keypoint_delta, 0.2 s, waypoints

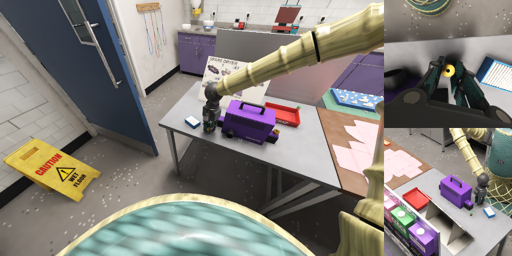R 99 531 500, 1 100 -1, -70 1 71, 25. Base. Camera 1362, 0 73 69, 100 0 0

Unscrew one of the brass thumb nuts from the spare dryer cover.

R498504499495500508507500495 B500500500
